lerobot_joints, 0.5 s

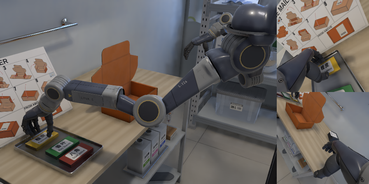R joints 74 29 -29 110 57 -106 -40, 393 -375 920, 9 4 -100, 90 43 10, 85, tips 15 -3 124, 21 96 125, 4 97 125, -13 97 122, -27 96 107. L joints 32 57 -31 38 33 -55 -13, 689 406 801, 0 0 -100, -100 -7 0, 39, tips 15 -20 124, 21 -74 125, 4 -75 125, -12 -74 122, -27 -76 109. Torso joints 542. Base. Camera -22 970 1372, 44 -79 -43, -87 -50 2
{"right_j1.pos": 73.7, "right_j2.pos": 29.2, "right_j3.pos": -28.6, "right_j4.pos": 109.9, "right_j5.pos": 57.0, "right_j6.pos": -106.0, "right_j7.pos": -40.3, "right_grip.pos": 88, "right_thumb_x.pos": 15.1, "right_thumb_y.pos": -3.3, "right_thumb_z.pos": 124.3, "right_index_x.pos": 21.2, "right_index_y.pos": 96.4, "right_index_z.pos": 125.2, "right_middle_x.pos": 3.7, "right_middle_y.pos": 96.8, "right_middle_z.pos": 125.4, "right_ring_x.pos": -12.8, "right_ring_y.pos": 97.3, "right_ring_z.pos": 121.8, "right_little_x.pos": -27.0, "right_little_y.pos": 96.0, "right_little_z.pos": 106.5, "left_j1.pos": 32.4, "left_j2.pos": 57.3, "left_j3.pos": -30.7, "left_j4.pos": 38.0, "left_j5.pos": 33.1, "left_j6.pos": -54.6, "left_j7.pos": -12.7, "left_grip.pos": 41, "left_thumb_x.pos": 15.2, "left_thumb_y.pos": -20.1, "left_thumb_z.pos": 124.3, "left_index_x.pos": 20.9, "left_index_y.pos": -73.7, "left_index_z.pos": 125.3, "left_middle_x.pos": 4.2, "left_middle_y.pos": -74.9, "left_middle_z.pos": 125.0, "left_ring_x.pos": -12.4, "left_ring_y.pos": -74.2, "left_ring_z.pos": 121.9, "left_little_x.pos": -27.2, "left_little_y.pos": -75.9, "left_little_z.pos": 109.1, "t1.pos": 542.1, "forward.pos": 0.0, "left.pos": 0.0, "turn_left.pos": 0.0}

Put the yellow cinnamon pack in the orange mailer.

{"right_j1.pos": 73.7, "right_j2.pos": 29.2, "right_j3.pos": -28.6, "right_j4.pos": 109.8, "right_j5.pos": 57.0, "right_j6.pos": -106.0, "right_j7.pos": -40.2, "right_grip.pos": 88, "right_thumb_x.pos": 15.4, "right_thumb_y.pos": -2.1, "right_thumb_z.pos": 124.0, "right_index_x.pos": 21.2, "right_index_y.pos": 96.5, "right_index_z.pos": 125.2, "right_middle_x.pos": 3.8, "right_middle_y.pos": 97.2, "right_middle_z.pos": 125.4, "right_ring_x.pos": -12.8, "right_ring_y.pos": 97.4, "right_ring_z.pos": 121.7, "right_little_x.pos": -27.4, "right_little_y.pos": 97.7, "right_little_z.pos": 106.3, "left_j1.pos": 33.4, "left_j2.pos": 55.1, "left_j3.pos": -30.9, "left_j4.pos": 40.7, "left_j5.pos": 32.1, "left_j6.pos": -55.0, "left_j7.pos": -12.1, "left_grip.pos": 41, "left_thumb_x.pos": 14.8, "left_thumb_y.pos": -19.0, "left_thumb_z.pos": 124.5, "left_index_x.pos": 20.9, "left_index_y.pos": -74.0, "left_index_z.pos": 125.9, "left_middle_x.pos": 4.0, "left_middle_y.pos": -72.2, "left_middle_z.pos": 124.9, "left_ring_x.pos": -12.4, "left_ring_y.pos": -74.0, "left_ring_z.pos": 121.9, "left_little_x.pos": -27.2, "left_little_y.pos": -75.7, "left_little_z.pos": 109.1, "t1.pos": 542.1, "forward.pos": 0.1, "left.pos": -0.2, "turn_left.pos": 0.0}
